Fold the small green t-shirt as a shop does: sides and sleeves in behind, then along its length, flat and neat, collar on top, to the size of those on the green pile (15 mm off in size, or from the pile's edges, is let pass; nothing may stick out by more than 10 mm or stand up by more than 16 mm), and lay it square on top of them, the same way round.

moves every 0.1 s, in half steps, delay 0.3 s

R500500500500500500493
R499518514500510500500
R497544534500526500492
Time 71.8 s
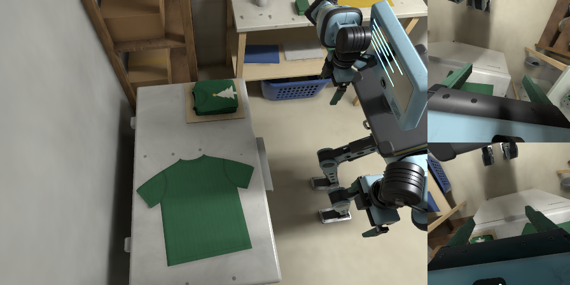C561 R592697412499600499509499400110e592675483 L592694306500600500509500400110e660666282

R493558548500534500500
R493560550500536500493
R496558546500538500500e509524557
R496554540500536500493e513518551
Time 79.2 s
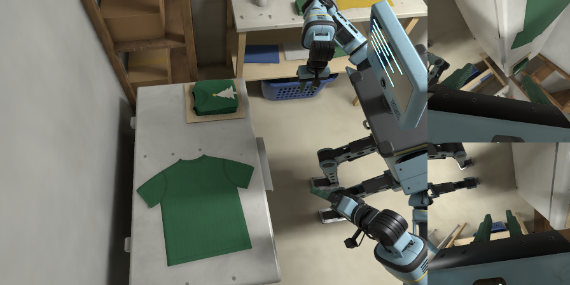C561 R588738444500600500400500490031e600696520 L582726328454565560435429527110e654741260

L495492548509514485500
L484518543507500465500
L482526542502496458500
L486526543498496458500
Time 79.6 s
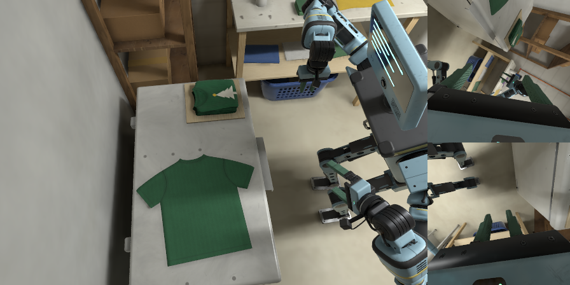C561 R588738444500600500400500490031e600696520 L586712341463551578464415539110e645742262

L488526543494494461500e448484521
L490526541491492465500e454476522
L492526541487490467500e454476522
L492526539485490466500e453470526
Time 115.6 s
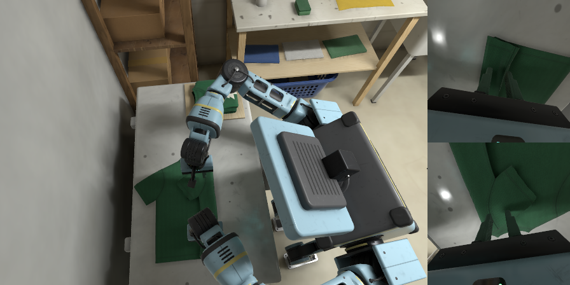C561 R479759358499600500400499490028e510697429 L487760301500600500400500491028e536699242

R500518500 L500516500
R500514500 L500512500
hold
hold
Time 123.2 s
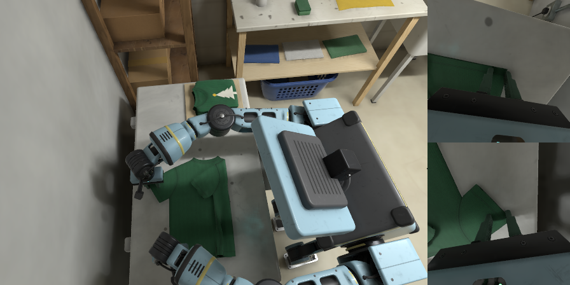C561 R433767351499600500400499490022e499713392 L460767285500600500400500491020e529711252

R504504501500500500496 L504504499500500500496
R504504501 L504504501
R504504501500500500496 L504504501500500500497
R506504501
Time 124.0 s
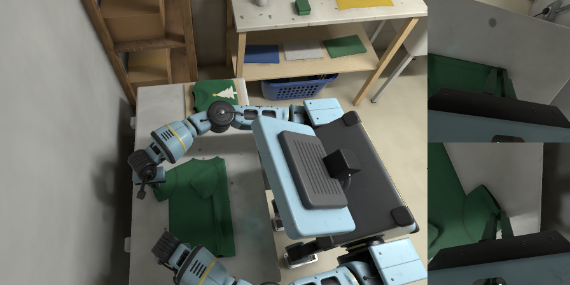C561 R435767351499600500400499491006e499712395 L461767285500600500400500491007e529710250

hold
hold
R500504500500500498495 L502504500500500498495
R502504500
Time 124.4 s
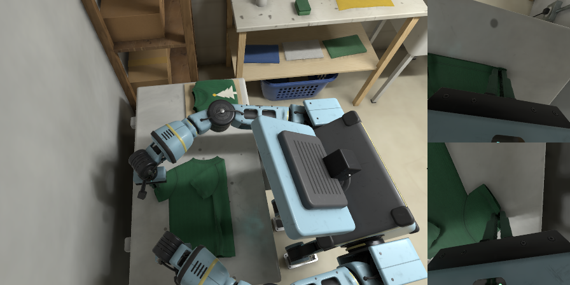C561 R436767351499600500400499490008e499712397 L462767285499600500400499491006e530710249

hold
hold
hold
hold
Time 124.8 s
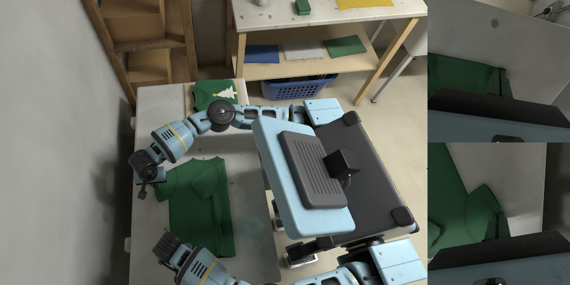C561 R436767351500600501400500490003e499712396 L462767285500600500400500491002e530710249

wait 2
R502486500 L502496498
R506468501 L502490498
R508460500 L502486500
R512462501 L504486501500500502500
R518464502499500504500 L506488501499500504500
R520466502498500508500 L506488499500500508500
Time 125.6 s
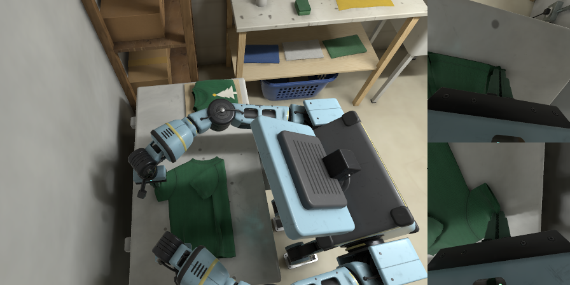C561 R436764351500600501400500490003e499710397 L462766285500600500400500491002e530709249

R524468503498500510500 L506488499499500512500
R528470502498500510500 L508488500499500514500
R532472503500500510500 L508490502499500514500e515478477
R534474503499500512500e516474540 L510490502499500514500
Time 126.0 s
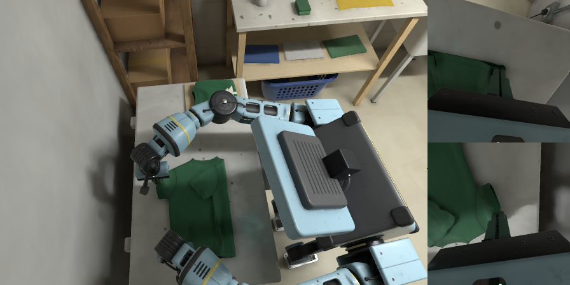C561 R440755352496600500401496490003e501703405 L463763285496600499401496491002e532706245

R536478504499500512500e518474541 L512490501499500514500
R538478504497500512500e518474539 L512490501499500514500
R540486505497500512500 L512496501499500514500
R540488505499500512500 L512496501499500514500
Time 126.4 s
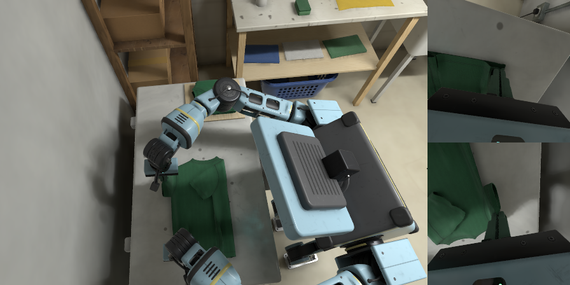C561 R447750352488599499401488490003e503699412 L465761286486599498401486491002e535703241

R542490503499500512500 L512494501499500514500
R544492504499500512500 L512496501499500514500
R544498504499500512500e511502531 L512498503499500514500
R544502504499500512500e508512530 L512498503498500516500
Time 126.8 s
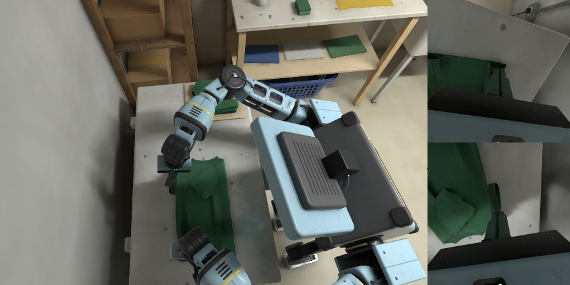C561 R456746353478598498403478490003e508695421 L468760286475597497404475491002e538700236

R544506506499502512500e508510528 L512500501498500516500
R542506505499500512500 L512502501499500514500
R540510503500500510500e507510524 L512502501499500514500
R538514504498500510500e502522519 L512502501499500514500
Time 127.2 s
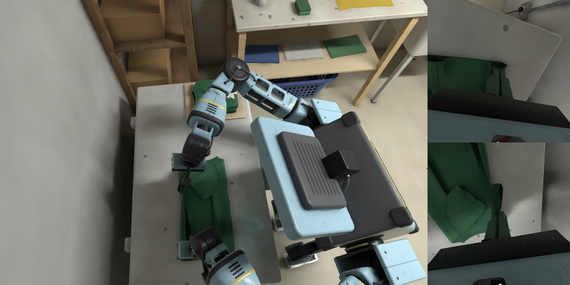C561 R466745354468595497406468491003e510695428 L470759286464593496407464492002e541698232

R536518504499500512500 L512504501499500514500
R534520503499500512500 L510504502499500514500e510490492
R532522503499500512500 L508506500499500514500
R530526503499500512500 L508506502499500514500
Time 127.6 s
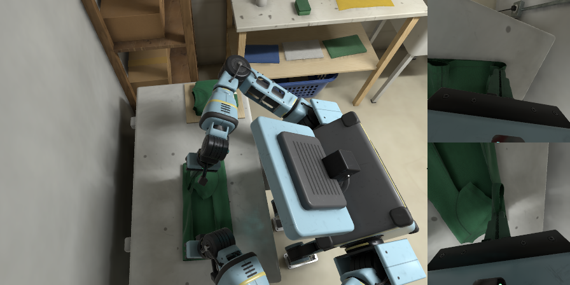C561 R476748355459591496409459491003e512698434 L473760286452588495413452492002e544697228

R524528501499500512500 L508508502499500514500
R520528502499500512500 L508508500499500514500
R518530502499500512500 L506508499499500514500
R514528501499500512500 L504506501499500514500
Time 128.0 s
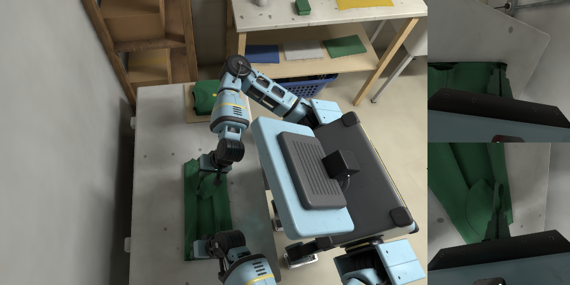C561 R482752356451587496413451492003e512699436 L475761286444583494418444492002e546696227

R508518500498500508500
R502506500 L500502500
hold
hold
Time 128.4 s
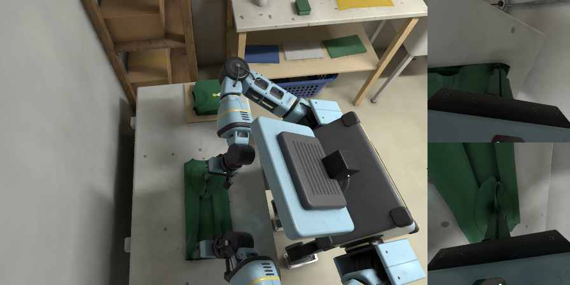C561 R486759356443582495419442492003e511702435 L476762287435576494425434493002e546698225

R506504501499500504500 L506500501501500504500
R510508500501500506500 L514500503500500508500
R512508501501500506500 L518502502
R512508501 L518502500499500504500
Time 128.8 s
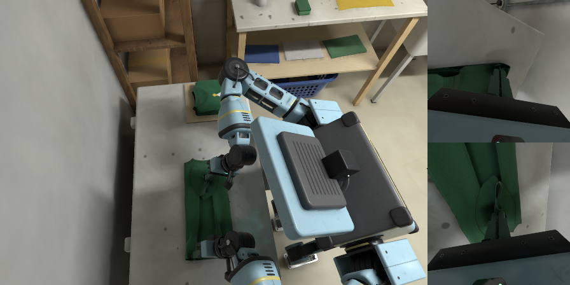C561 R486759356442582494419442492003e511702436 L476762286435576493425434493002e546698225

R510510502500500502500 L516504502
R508510502 L514504501500500502500
R508508502 L512506501e502494500
R506504499 L510506500e502494498
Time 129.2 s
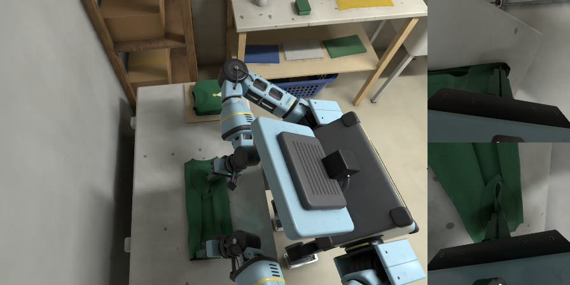C561 R489761356439579494421439493003e511703435 L480763287431572493428431493002e547698224

L506504501
hold
L500500500
hold
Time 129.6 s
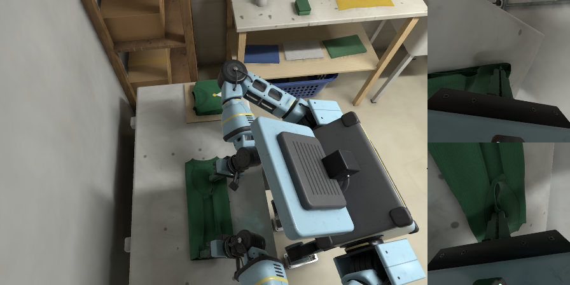C561 R490763357439579494422438493003e510704434 L483764287431572493428430493002e547698224

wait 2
R504500501500500498500 L502498500
R508500502501500496510 L502498500500500500510
R506498501501500496507 L502496500500500500508
R502496500501500496510 L500496500500500500511
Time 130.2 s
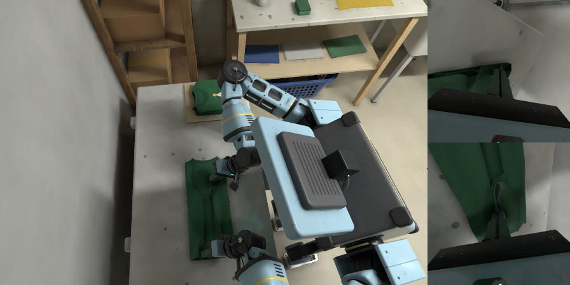C561 R490763356439579494421439493003e510704434 L483764287431572493428431493002e547698224

R500494500499500494500 L502496500501500496500
R502494500500500490500 L502494500502500492500
R506490499501500486500 L504490499501500486500
R510486500502500480500e507484504 L509486498500500480500
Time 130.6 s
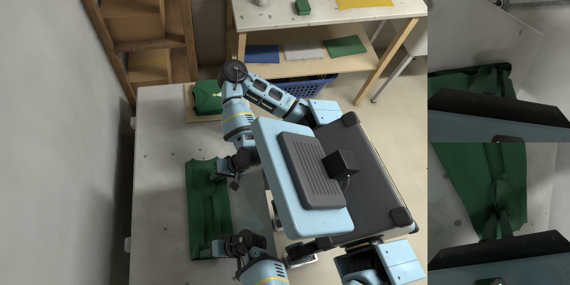C561 R491762357441581495420441492014e510703435 L483763287431572493428431493016e547697223

R512486501503500476500e507482504 L512484501502500474500
R510484500502500474500 L512484501503500470500
R506480501502500472500 L508482502502500466500
R500480500502500472494 L504482501502500464494
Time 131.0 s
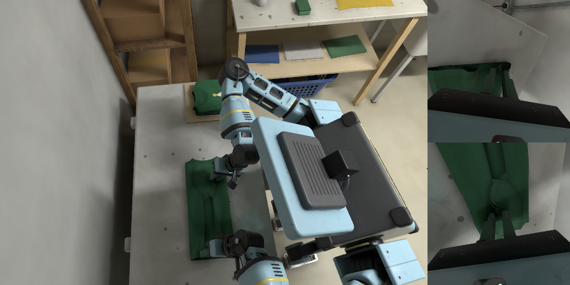C561 R493760357450587495414450492016e512701436 L484761287439579494421439493016e548695223

R490482498502500474500 L496482499504500464500
R480486498502500474492 L488486497503500466500
R472490498502500472500 L480490498502500466500
R468494497504500472495 L476494499501500467491e471506539
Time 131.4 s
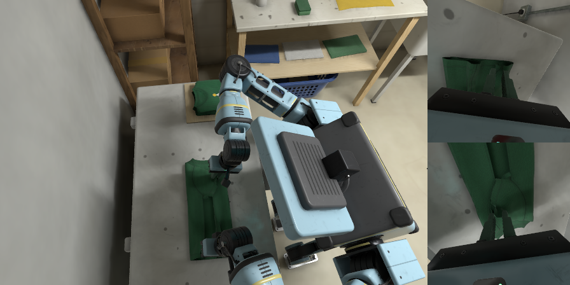C561 R494756357469595497405469491015e512700436 L486757287461592496408461492009e548692226

R464498496503500476500 L476498499503500468500
R466500497500500480500 L478500497502500472500
R480500498501500488500 L486502499502500484500
R494500499
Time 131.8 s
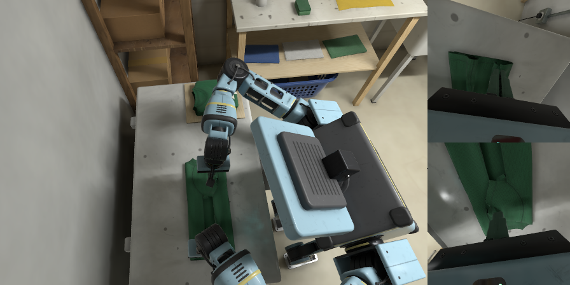C561 R488754356490599499401490491000e510701433 L483754287486599498401486491000e543694232

L502498498500498500500
hold
L502500500500500500525
L516504502
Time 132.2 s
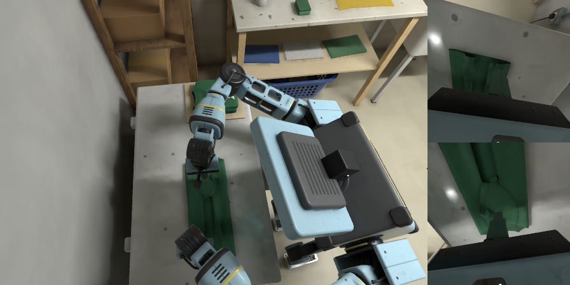C561 R484754356500600500400500490000e508702429 L480755287500600500400500491000e538697237

L532504503500500500540
L538506504500500500530
L536512506500500500525
L524514503
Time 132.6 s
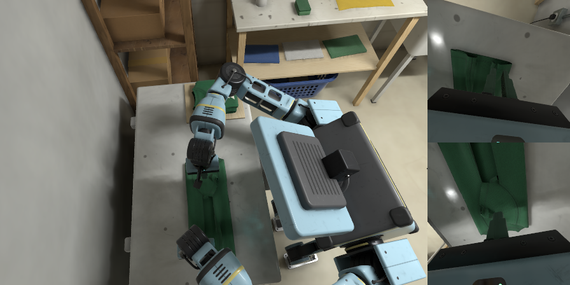C561 R484754356500600500400500491000e508702429 L481755287500600500400500491020e539697236

L514514501e505496495
L506516499
L500516500
L500522500
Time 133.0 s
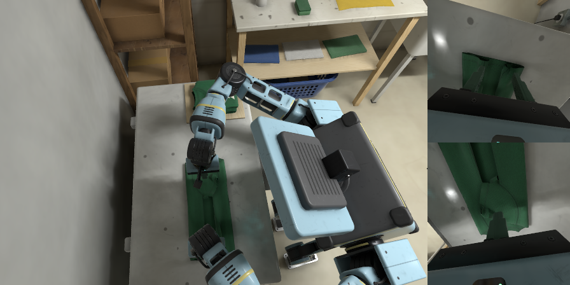C561 R484754356500600500400500491000e508702429 L489757288500600500400500491060e541697232

L500524500
L500520500
L500516500500500500495
L500510500
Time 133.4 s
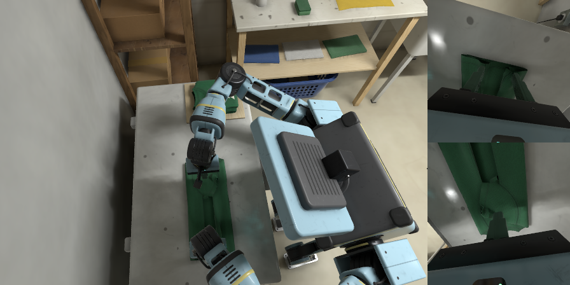C561 R484754356500600500400500491000e508702429 L489761288500600500400500491060e541698232

L500506500
L500502500
hold
L500500500500500500492
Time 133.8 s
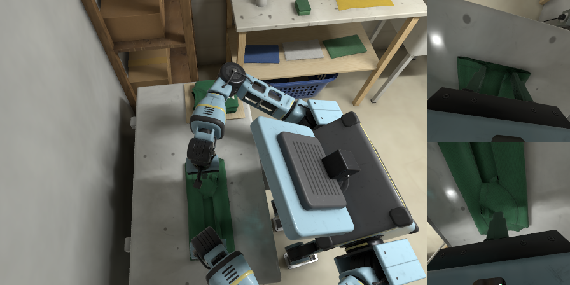C561 R484754356500600500400500491000e508702429 L489765288500600500400500491055e541699232

hold
L500502500
hold
L500500500500500500493
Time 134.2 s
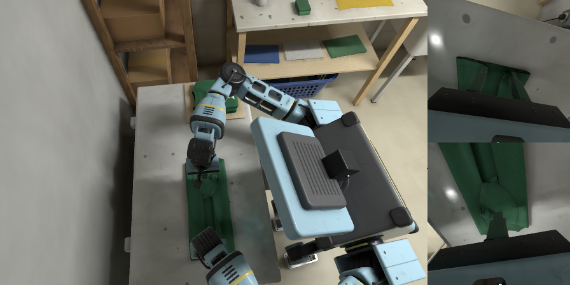C561 R484754356500600500400500491000e508702429 L489765288500600500400500491047e541700232

L500500500
hold
hold
L500502500500500500490
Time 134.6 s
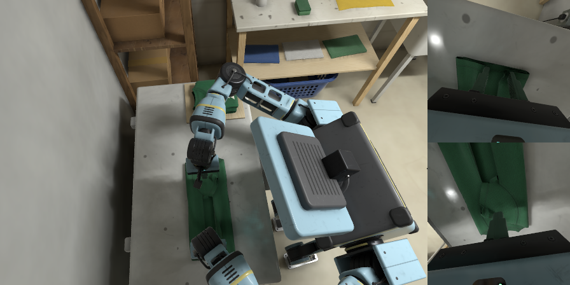C561 R484754356500600500400500491000e508702429 L489765288500600500400500491040e540700232

L500502500500500500490
L500504500
L500508500
L500510500
L500508500
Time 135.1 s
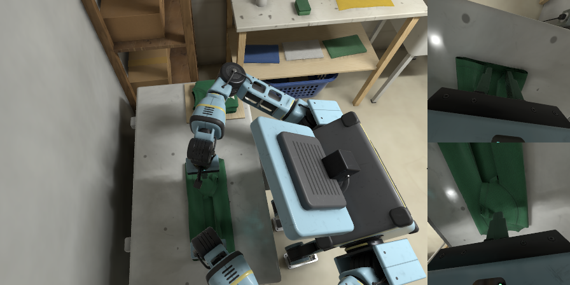C561 R484754356500600500400500491000e508702429 L489765288500600500400500491030e540700232

L500502500500500500503
L500494500
L500484500500500500507
L499468506e502480509
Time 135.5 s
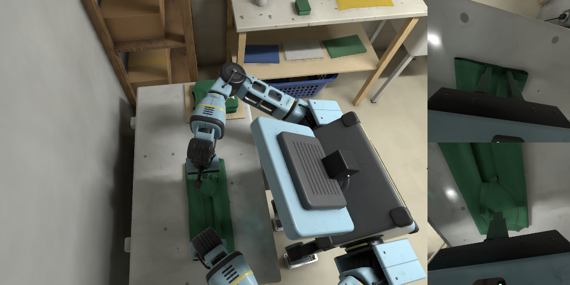C561 R484754356500600500400500491000e508702429 L489766288500600500400500491030e540700232

L499456514500500500510
L499460524
L500472529
L500484518
